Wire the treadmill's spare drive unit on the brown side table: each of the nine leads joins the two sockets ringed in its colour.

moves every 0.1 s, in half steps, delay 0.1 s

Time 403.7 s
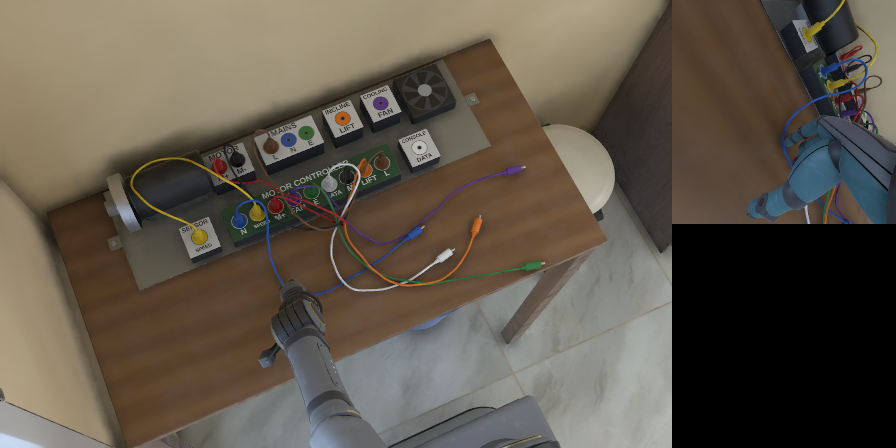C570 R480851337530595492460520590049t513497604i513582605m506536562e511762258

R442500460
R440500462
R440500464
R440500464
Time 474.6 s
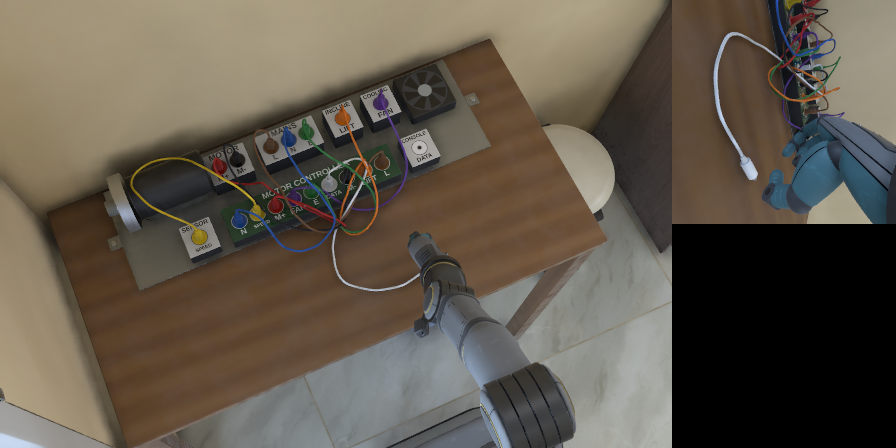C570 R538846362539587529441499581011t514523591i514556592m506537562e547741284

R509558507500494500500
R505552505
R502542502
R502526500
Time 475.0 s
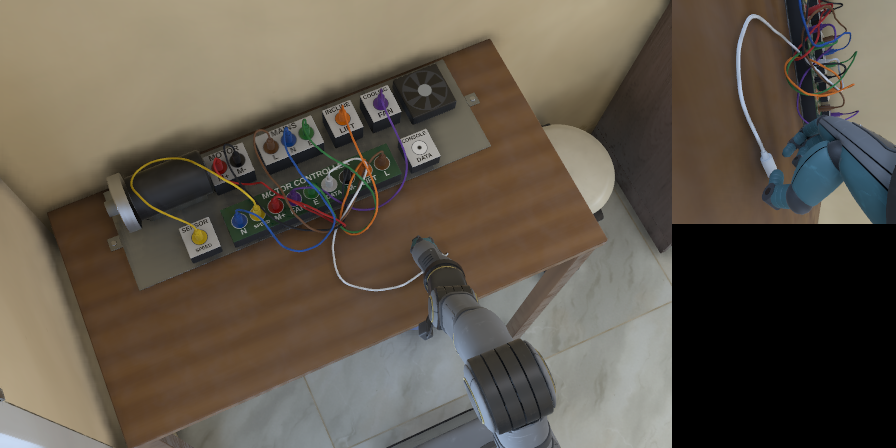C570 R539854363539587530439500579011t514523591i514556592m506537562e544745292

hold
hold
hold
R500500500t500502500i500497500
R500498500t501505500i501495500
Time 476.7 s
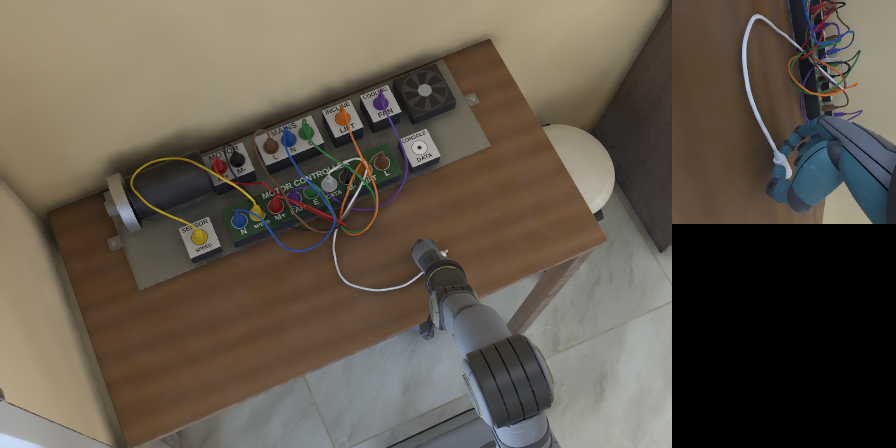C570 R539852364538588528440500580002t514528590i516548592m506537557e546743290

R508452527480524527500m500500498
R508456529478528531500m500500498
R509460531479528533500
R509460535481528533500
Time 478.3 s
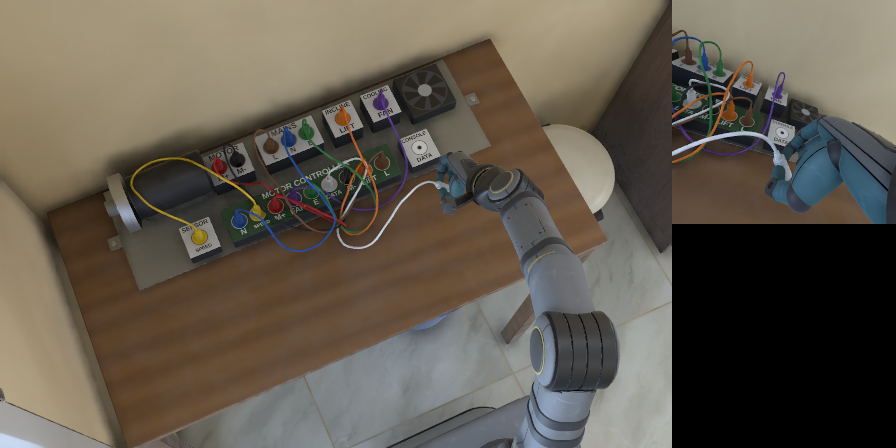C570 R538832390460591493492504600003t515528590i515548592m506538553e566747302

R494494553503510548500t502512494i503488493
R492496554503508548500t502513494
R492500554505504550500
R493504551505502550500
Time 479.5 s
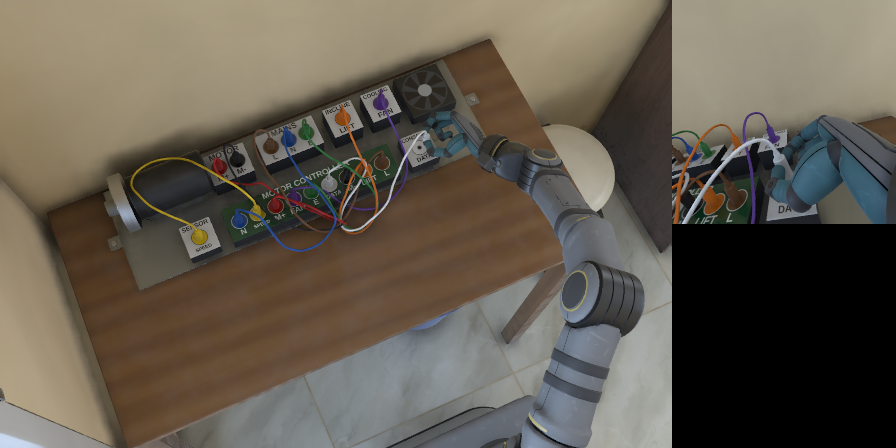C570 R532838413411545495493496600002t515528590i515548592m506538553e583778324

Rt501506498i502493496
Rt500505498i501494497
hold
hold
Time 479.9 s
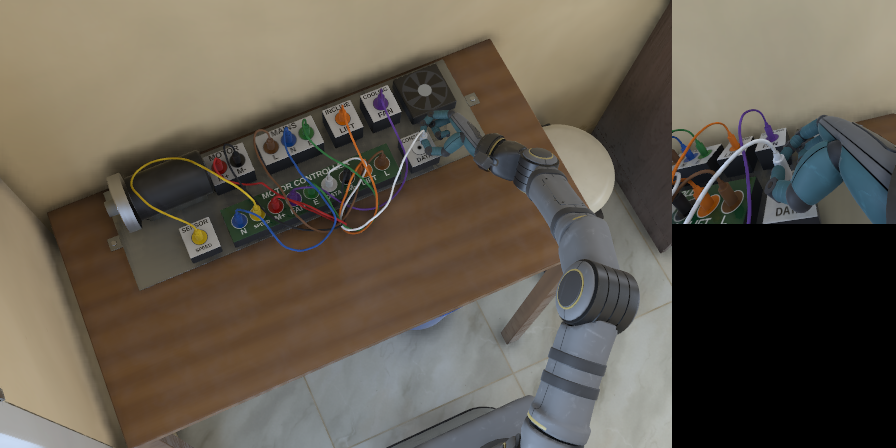C570 R532839414411545496493496600003t515528590i515548592m506538553e583779325

R496510503497500508500t501506498
R492520503494500515500
R490524503494500515500
R494520501
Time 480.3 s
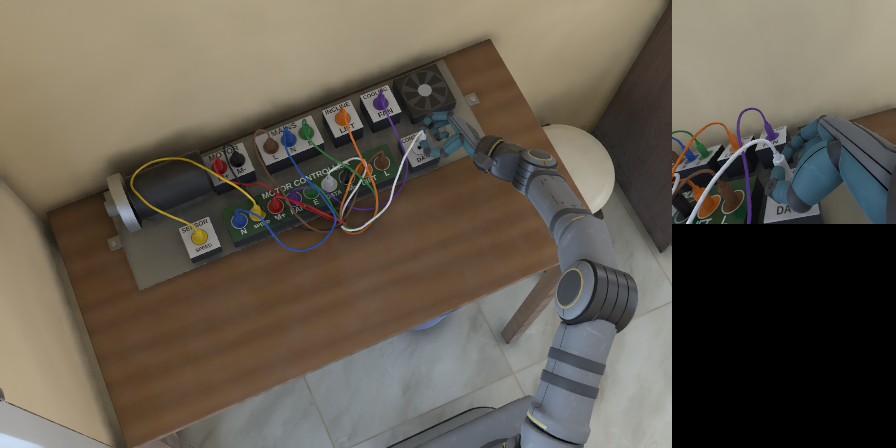C570 R531841414408540495493498600003t515528591i515548592m506538553e583782326

R498518500t501507497i501493496
R500520498
hold
R500510500t501508497i502492496
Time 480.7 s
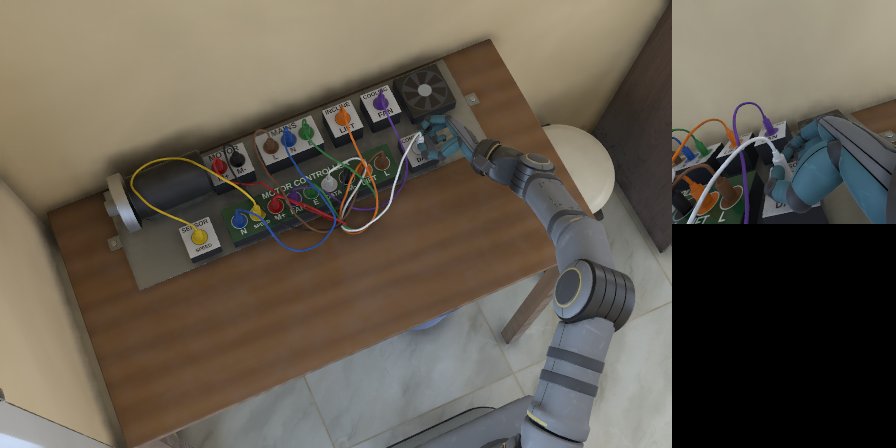C570 R530844414408538495493498600003t516528590i515548592m506538553e583785327

Rt501509497i502491495
Rt500510496i502490494
Rt500511495i502489493
Rt500512494i502488492
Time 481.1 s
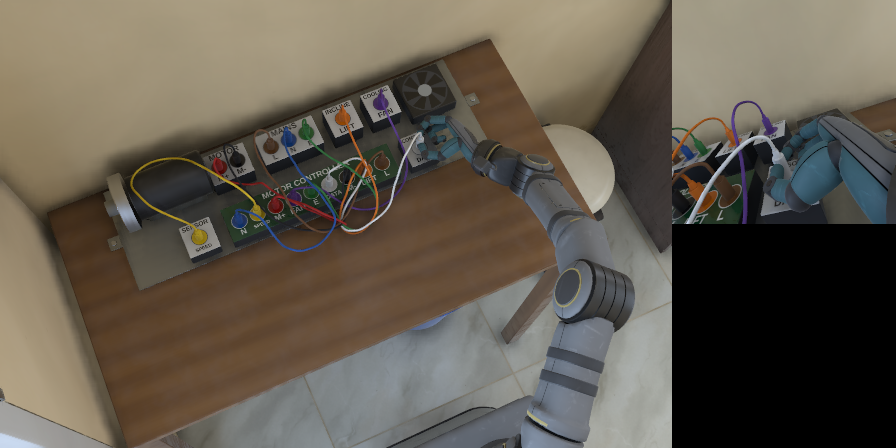C570 R530844414408538495493498600002t516528590i515548592m506538553e583785327

R500506498502500500500t501518490i504483488
R500504498504500499500t502522486i505480484
R499506496508500501500
R500508498510500501500t501523486i505479483
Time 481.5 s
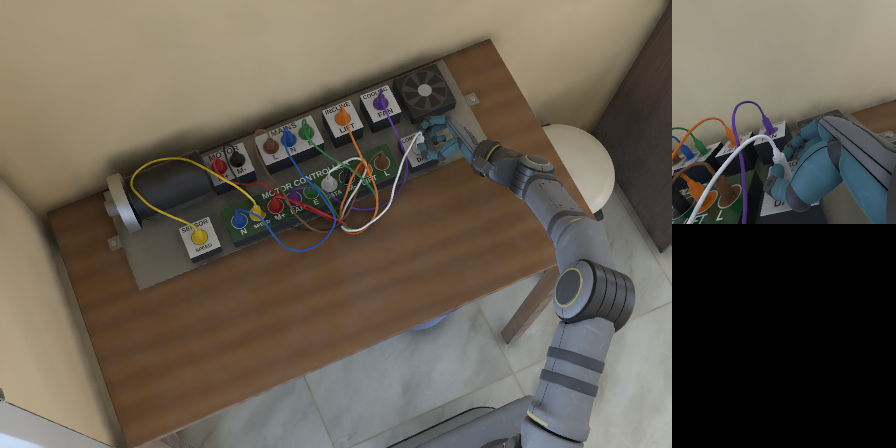C570 R530844414408539495493496600002t517529590i515548591m506538553e584785327

R500512498510500501500
R500514498512500500500
R500516498512500500500
R500518498512500500500
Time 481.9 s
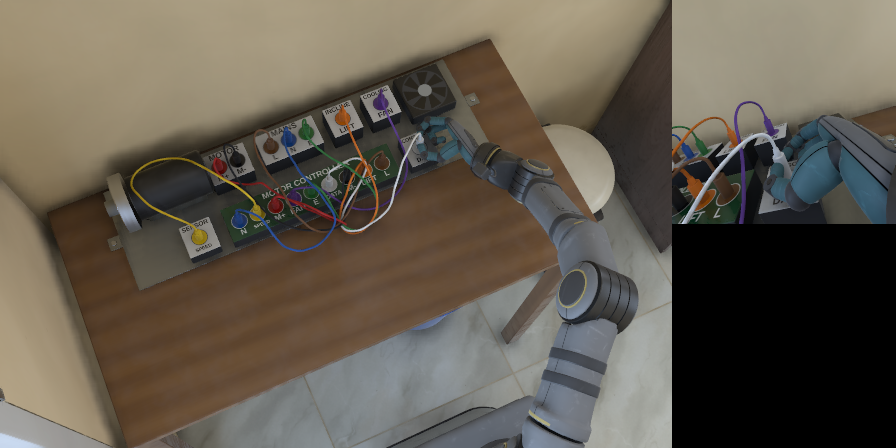C570 R530845414408538498493489599001t517529590i516548592m506538553e585787327

R500520498510500501500
R502522498510500501500
R502522500508500499500
R500514502
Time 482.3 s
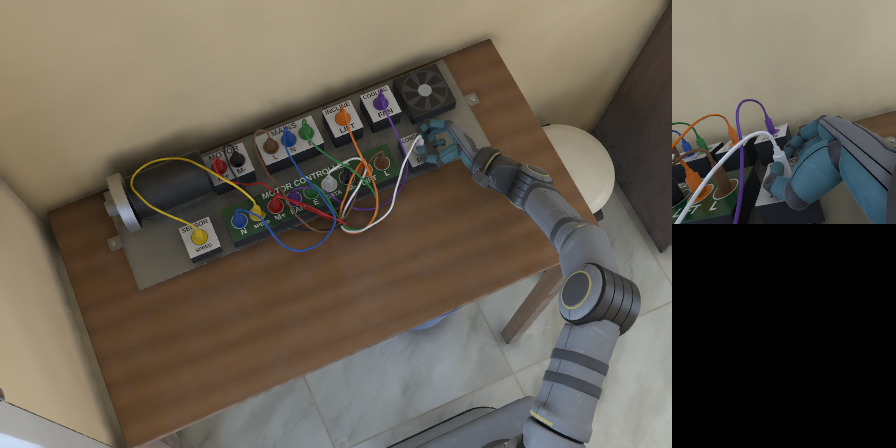C570 R530846414407538501494482598001t518530590i516548591m506538553e587789327

R498514502502500500500
hold
R498514502
hold
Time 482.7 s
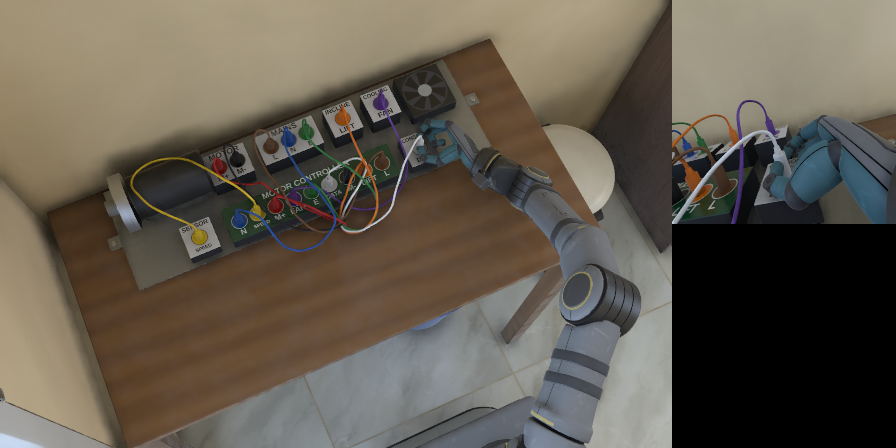C570 R530846414407537501494481598001t518530590i516548591m506538553e587790327

hold
R500506502494500499500t499511494i503487492
R500498500488500498500t499500500i500499500
R500496500486500498500t500499500i500501500
R498492500486500498500t500499500i500502500
R506478501490500499500t500499500i500502500
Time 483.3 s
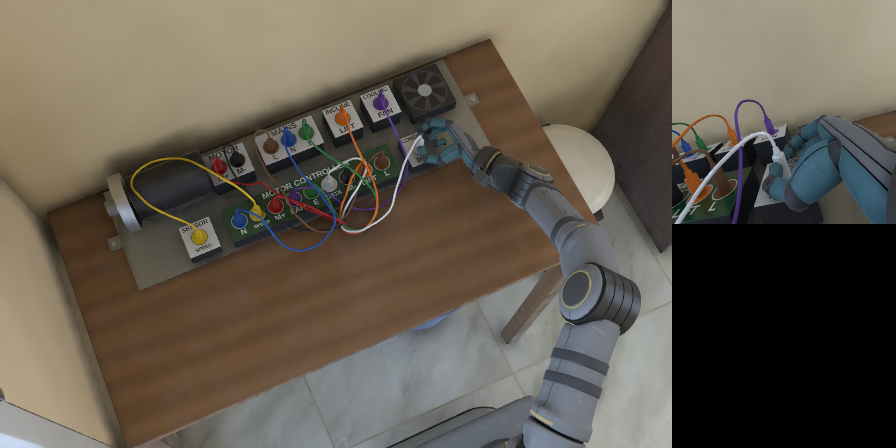C570 R530846414408538499493487599004t518527590i515550592m506538553e586788326

R514458500494500499500t500498500i500502500
R530438498497498494500t498495501i499506500m500499503
R541426490500496488500t497495500m500498506
R547430477503490475500t497498500m500498506
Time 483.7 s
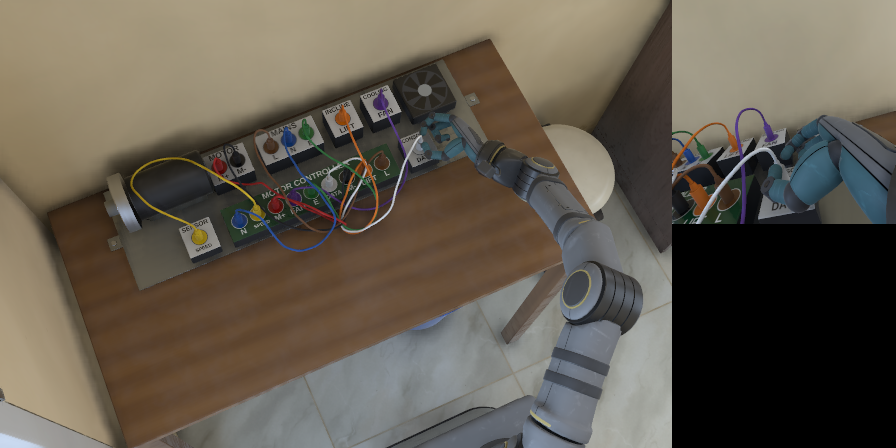C570 R533839414408540497493490599009t517524591i515554592m506537554e586780324

R549440463505486465500i500501500m500500506
R549452450506484459500
R548462443506484457500
R546466439504484455500m500500502
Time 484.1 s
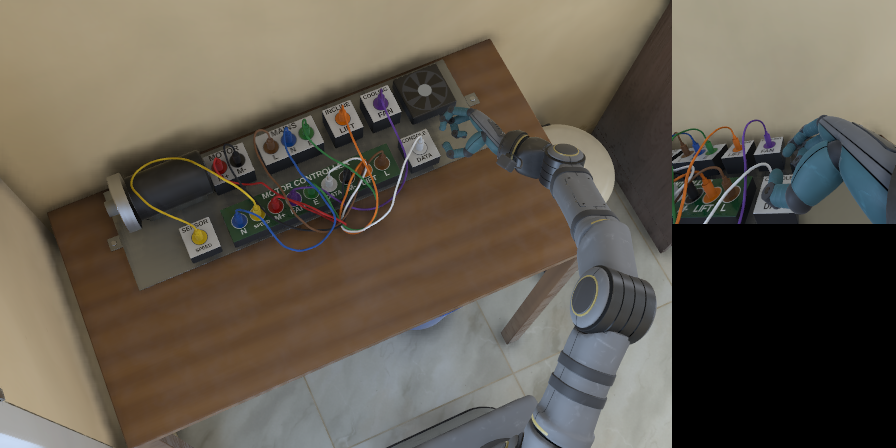C570 R542830408418557493484490598011t515523591i514556592m506537561e585767317

R544470437504482455500
R544470437504482455500
R542474439506482455500
R538474444506482455500
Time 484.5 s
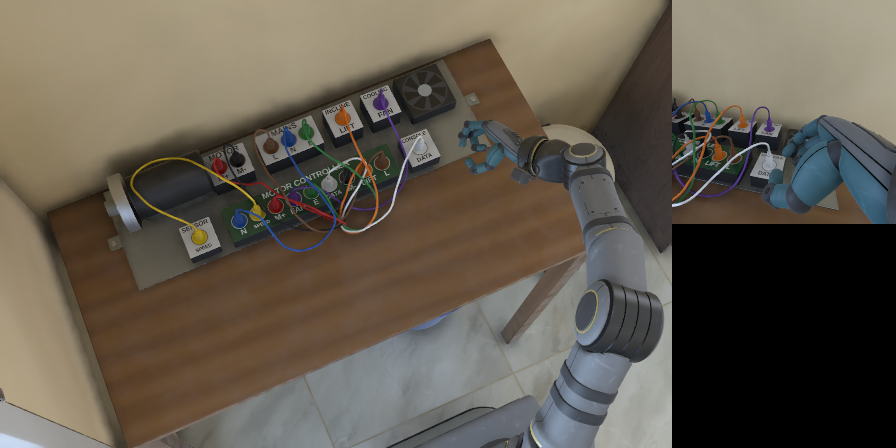C570 R551825396439578487471493595011t515523591i514556592m506536563e581756309

R537476448506484455500
R533476451504484459500
R532478453503486465500
R521486467501490476500
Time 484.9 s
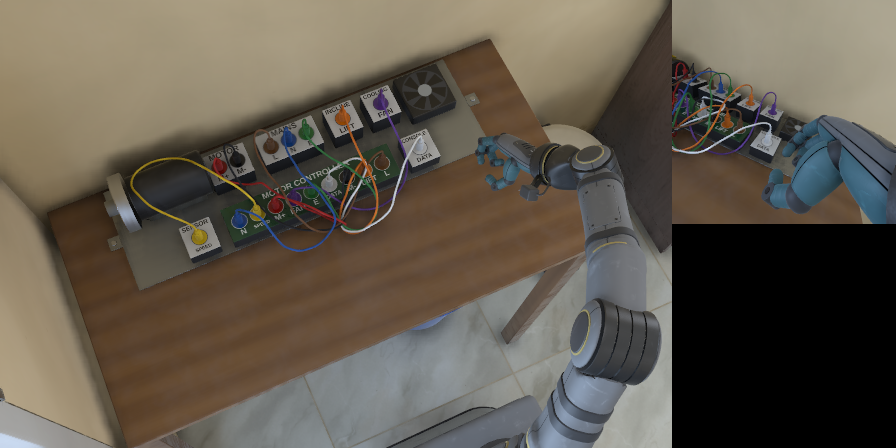C570 R557821387460591486462498592011t515523591i514556592m506536563e576748301

R512492482
hold
hold
R500500500
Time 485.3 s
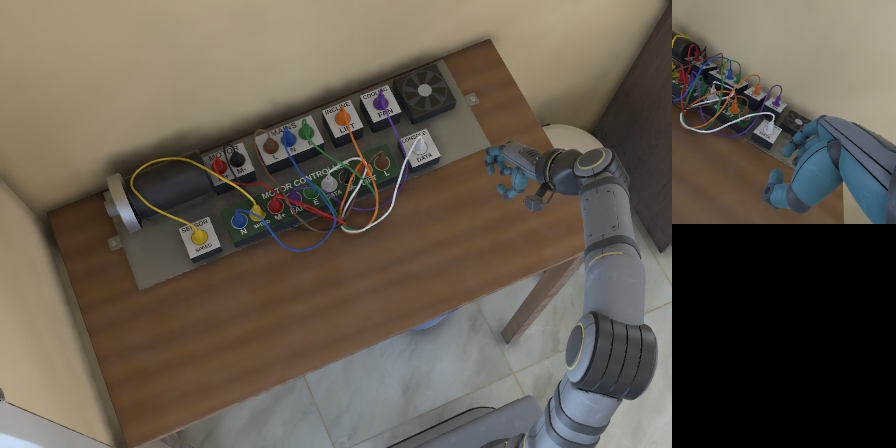C570 R559820385466593485460500591011t515523591i514556592m506536563e575747299

hold
hold
hold
hold
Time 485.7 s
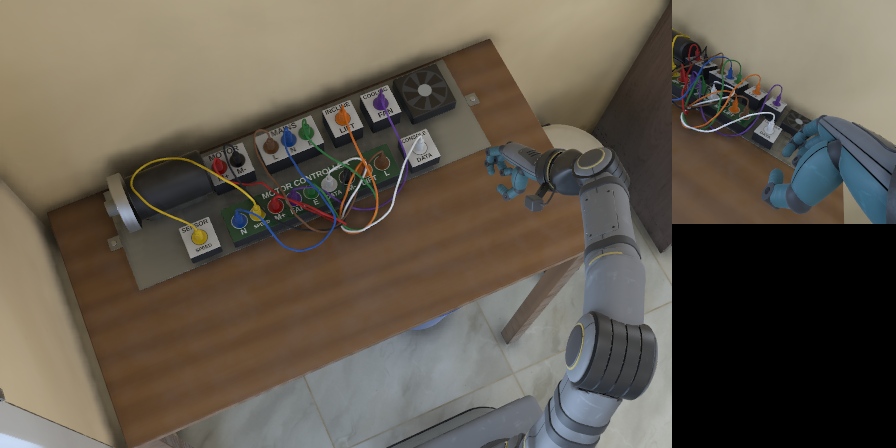C570 R559820385466593485459500591011t515523591i514556592m506536563e575747299

hold
hold
hold
hold
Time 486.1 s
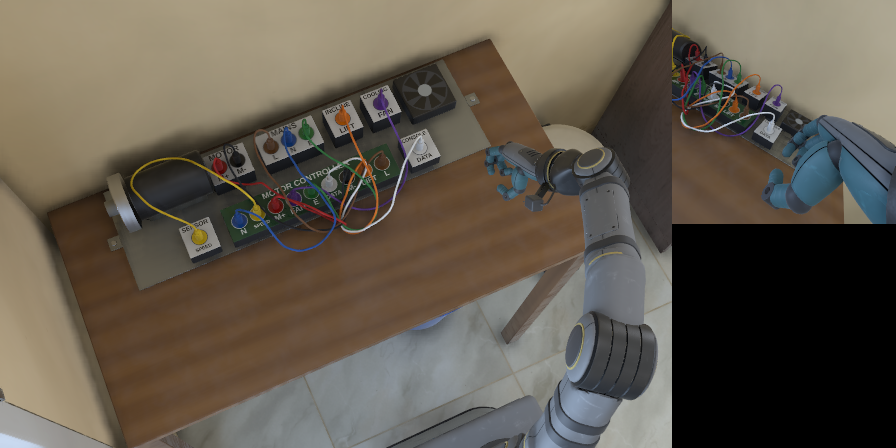C570 R559820385466593485459500591011t515523591i514556592m506536563e575747299

done
